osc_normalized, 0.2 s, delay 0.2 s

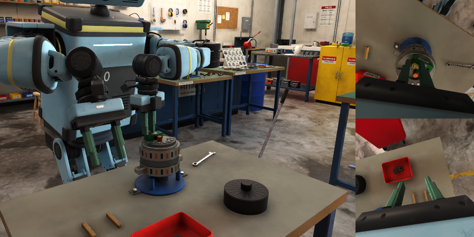R 553 -330 230, 45 -7 -89, -15 -99 0, 51. L 366 -49 185, 1 0 -100, -9 100 0, 22. Base. Camera 1069 -671 485, -65 71 -27, 73 68 1

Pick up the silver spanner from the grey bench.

[0.000, 0.000, 0.000, 0.000, 0.000, 0.000, 0.08, -0.001, 0.008, 0.056, -0.002, -0.001, 0.039, 0.56, 0.000, 0.000, 0.000]
